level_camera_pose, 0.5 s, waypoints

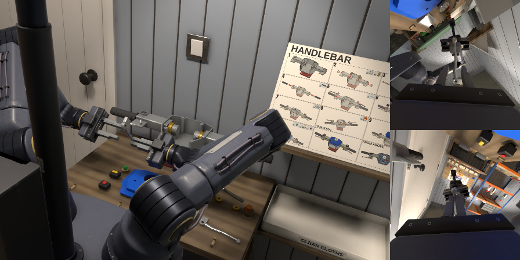R -141 676 1056, -91 0 40, -35 49 -80, 6. L -198 641 1056, 91 0 -41, 32 -62 72, 30. Base. Camera 850, 4 50 86, 100 -9 0
R465669514409500540465549420006 L450660514591500459532438572030 B500500500

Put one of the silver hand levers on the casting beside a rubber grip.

R465669514409500540465549420000 L459660510592501460532439572030
